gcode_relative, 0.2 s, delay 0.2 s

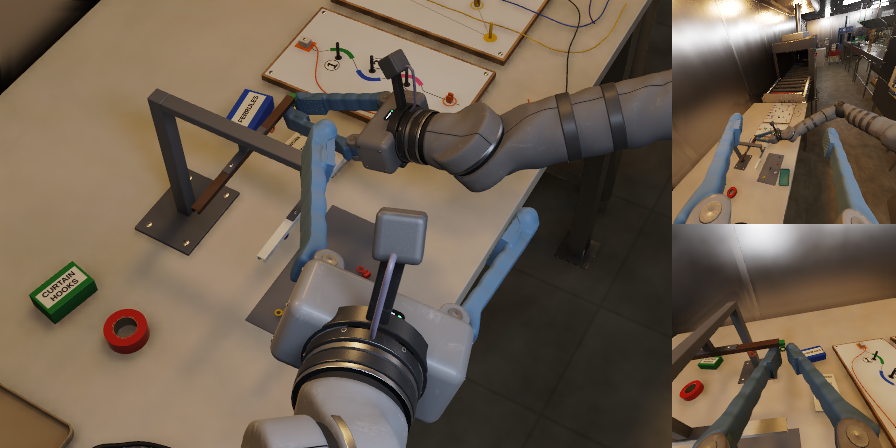R 772 -256 167, 95 19 -26, 20 -98 0, 9. L 356 20 603, 47 -85 -24, -87 -39 -31, 124. Camera 80 359 1142, 44 -42 -79, -74 -68 -5

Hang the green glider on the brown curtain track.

T1 G91 G1 X-1.2 Y5.9 Z0.0 A0.0 B0.0 C0.0 S0.0
